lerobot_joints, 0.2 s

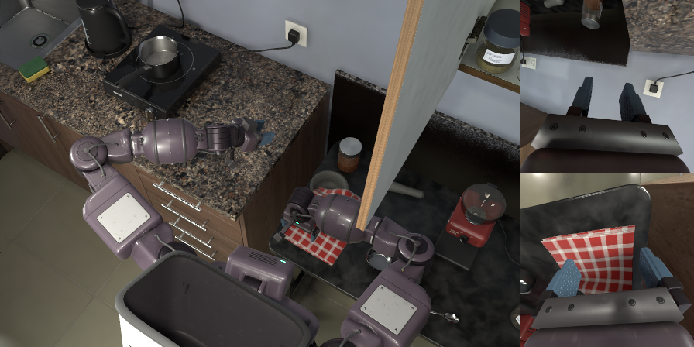R joints 107 32 -79 102 -100 84 -87, 585 82 834, 0 1 -100, -1 100 1, 94. L joints 101 103 -67 127 -118 34 -131, 699 278 1080, 78 -37 -50, 42 91 0, 45. Torso joints 117. Camera -91 -282 2383, 43 32 -85, 54 -84 -5
{"right_j1.pos": 106.6, "right_j2.pos": 31.6, "right_j3.pos": -79.4, "right_j4.pos": 101.7, "right_j5.pos": -100.5, "right_j6.pos": 84.2, "right_j7.pos": -86.9, "right_grip.pos": 100, "left_j1.pos": 101.4, "left_j2.pos": 102.6, "left_j3.pos": -67.2, "left_j4.pos": 127.0, "left_j5.pos": -118.1, "left_j6.pos": 33.7, "left_j7.pos": -131.2, "left_grip.pos": 47, "t1.pos": 117.3}

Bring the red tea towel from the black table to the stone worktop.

{"right_j1.pos": 105.2, "right_j2.pos": 31.5, "right_j3.pos": -80.2, "right_j4.pos": 100.7, "right_j5.pos": -101.5, "right_j6.pos": 83.2, "right_j7.pos": -86.5, "right_grip.pos": 100, "left_j1.pos": 101.4, "left_j2.pos": 102.5, "left_j3.pos": -67.2, "left_j4.pos": 126.9, "left_j5.pos": -118.1, "left_j6.pos": 33.7, "left_j7.pos": -131.2, "left_grip.pos": 47, "t1.pos": 117.2}
